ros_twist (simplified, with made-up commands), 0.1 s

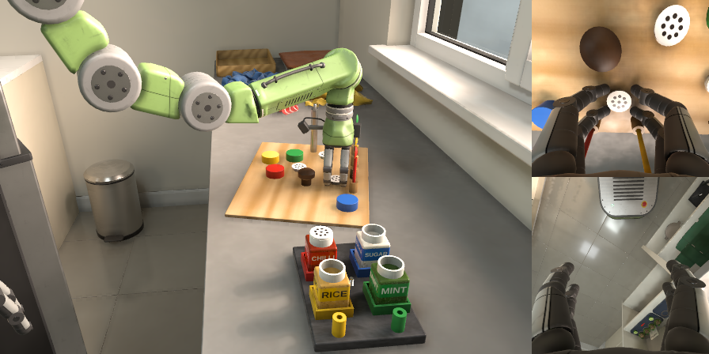R 383 -68 137, 0 0 -100, 0 100 0, 126, tips 18 -74 147, 18 74 147, -18 74 147, -18 -74 147. L 242 707 22, 0 0 -100, -64 77 0, 28, tips 18 21 147, 18 -23 146, -18 -23 146, -18 23 146. Base. Camera 869 -15 508, -69 56 -46, 64 77 -2

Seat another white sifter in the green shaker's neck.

right_twist: {linear: {x: 0.000, y: 0.000, z: 0.000}, angular: {x: 0.00, y: 0.00, z: 0.00}}
right_gripper: {position: 0.126}
right_thumb: {thumb_x: 0.000, thumb_y: 0.000, thumb_z: 0.000}
right_index: {index_x: 0.000, index_y: 0.000, index_z: 0.000}
right_middle: {middle_x: 0.000, middle_y: 0.000, middle_z: 0.000}
right_ring: {ring_x: 0.000, ring_y: 0.000, ring_z: 0.000}
left_twist: {linear: {x: -0.004, y: -0.002, z: -0.002}, angular: {x: 0.00, y: 0.00, z: 0.00}}
left_gripper: {position: 0.020}
left_thumb: {thumb_x: 0.001, thumb_y: -0.019, thumb_z: -0.001}
left_index: {index_x: 0.000, index_y: 0.014, index_z: 0.000}
left_middle: {middle_x: 0.000, middle_y: 0.014, middle_z: 0.000}
left_ring: {ring_x: 0.000, ring_y: -0.016, ring_z: -0.001}
cmd_vel: {linear: {x: 0.000, y: 0.000}, angular: {z: 0.00}}
